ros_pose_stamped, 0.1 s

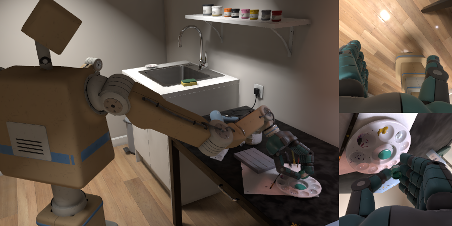R 403 -820 828, -28 -63 -72, 45 -75 48, 17, tips 0 -22 179, 43 21 183, 14 21 183, -14 21 183, -43 21 183. L 655 242 907, 0 0 -100, 0 -100 0, 156, tips 0 97 180, 43 -93 183, 14 -93 183, -14 -93 183, -43 -93 183. Camera -755 -709 1525, 87 33 -37, 33 -94 -5
right_pose: {position: {x: 0.4029, y: -0.8198, z: 0.8284}, orientation: {x: 0.911, y: 0.179, z: -0.211, w: 0.306}}
right_gripper: {position: 0.0173}
right_thumb: {thumb_x: 0.0000, thumb_y: -0.0225, thumb_z: 0.1793}
right_index: {index_x: 0.0427, index_y: 0.0206, index_z: 0.1834}
right_middle: {middle_x: 0.0142, middle_y: 0.0207, middle_z: 0.1834}
right_ring: {ring_x: -0.0142, ring_y: 0.0206, ring_z: 0.1834}
right_little: {little_x: -0.0427, little_y: 0.0206, little_z: 0.1834}
left_pose: {position: {x: 0.6546, y: 0.2417, z: 0.9073}, orientation: {x: -1.000, y: 0.000, z: 0.001, w: 0.001}}
left_gripper: {position: 0.1564}
left_thumb: {thumb_x: 0.0000, thumb_y: 0.0966, thumb_z: 0.1802}
left_index: {index_x: 0.0427, index_y: -0.0934, index_z: 0.1834}
left_middle: {middle_x: 0.0142, middle_y: -0.0934, middle_z: 0.1834}
left_ring: {ring_x: -0.0142, ring_y: -0.0934, ring_z: 0.1834}
left_little: {little_x: -0.0427, little_y: -0.0934, little_z: 0.1834}

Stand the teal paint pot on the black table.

right_pose: {position: {x: 0.4015, y: -0.8208, z: 0.8280}, orientation: {x: 0.937, y: 0.181, z: -0.164, w: 0.249}}
right_gripper: {position: 0.0027}
right_thumb: {thumb_x: 0.0000, thumb_y: -0.0137, thumb_z: 0.1764}
right_index: {index_x: 0.0427, index_y: 0.0174, index_z: 0.1824}
right_middle: {middle_x: 0.0142, middle_y: 0.0174, middle_z: 0.1824}
right_ring: {ring_x: -0.0142, ring_y: 0.0173, ring_z: 0.1824}
right_little: {little_x: -0.0427, little_y: 0.0173, little_z: 0.1824}
left_pose: {position: {x: 0.6546, y: 0.2416, z: 0.9073}, orientation: {x: -1.000, y: 0.000, z: 0.001, w: 0.001}}
